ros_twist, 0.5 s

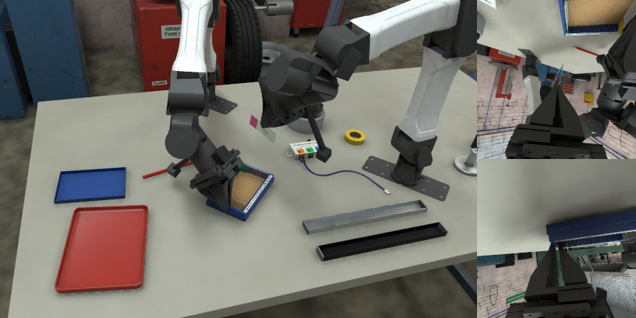R 412 8 21, -6 70 -71, -100 -7 1, 7. L 287 21 163, -20 -77 -60, 97 -26 1, 0. Camera 960 353 664, -68 -39 -62, -54 84 5

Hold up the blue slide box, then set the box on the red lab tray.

right_twist: {linear: {x: -0.014, y: -0.028, z: 0.110}, angular: {x: -0.03, y: 0.01, z: -0.28}}
right_gripper: {position: 0.000}
left_twist: {linear: {x: 0.021, y: -0.018, z: -0.013}, angular: {x: -0.01, y: 0.02, z: 0.01}}
left_gripper: {position: 0.000}
